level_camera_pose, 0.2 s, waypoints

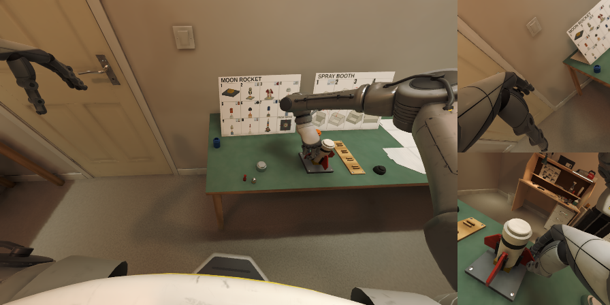R 359 522 438, 20 98 -6, 11 -9 -99, 4, tips 17 41 135, 26 62 135, 7 61 136, -11 46 61. L -441 211 378, 0 100 0, -9 0 -100, 104, tips 9 10 133, 25 -112 135, 7 -113 135, -11 -113 131. Base. Camera 593, 0 76 65, 100 0 0
R590631360520598494511491401004t500500500i500500500m500500500r500500500 L390553344500600500491500400104t500500500i500500500m500500500r500500500 B500500500

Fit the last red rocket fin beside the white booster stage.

R587625359520598494511492401016t499492499i500507500m500507499r500499504
